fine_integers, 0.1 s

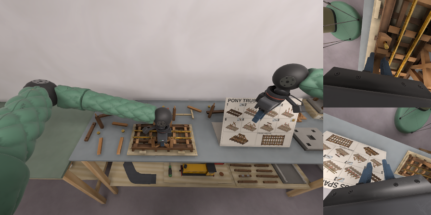R 541 -428 1163, 0 0 -100, -54 84 0, 30. L 527 4 964, -1 0 -100, 100 1 -1, 17. Base. Head 1 43. Camera 144 -2 1594, 73 2 -69, 3 -100 0
54093,-42773,116266,8880,-30095,33,2969,52749,441,96407,-22124,-22242,97,1741,0,0,0,251,7499

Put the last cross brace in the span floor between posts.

54117,-42780,116250,8879,-30090,25,2969,53000,447,96095,-22126,-22267,36,40,3,-1,2,226,7494
